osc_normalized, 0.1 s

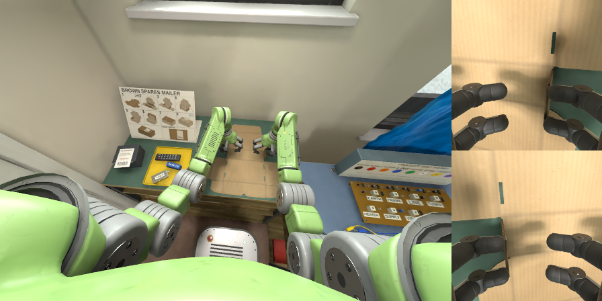R 562 -148 64, 2 20 -98, 0 98 20, 38, tips 18 -27 127, 18 27 130, -18 27 130, -18 -26 127. L 562 21 65, 1 -21 -98, 0 98 -21, 37, tips 18 27 128, 18 -26 129, -18 -26 129, -18 25 128. Base. Head 6 57. Camera 99 7 768, 54 5 -84, 10 -99 0

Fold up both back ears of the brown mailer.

[0.006, 0.037, -0.040, 0.022, -0.009, -0.002, 0.34, 0.000, 0.000, 0.000, 0.000, 0.000, 0.000, 0.000, 0.000, 0.000, 0.000, 0.000, 0.000, -0.003, -0.037, -0.046, -0.024, -0.001, 0.001, 0.34, 0.000, 0.000, 0.000, 0.000, 0.000, 0.000, 0.000, 0.000, 0.000, 0.000, 0.000, 0.000, 0.000, 0.000, 0.000, 0.000, 0.000]
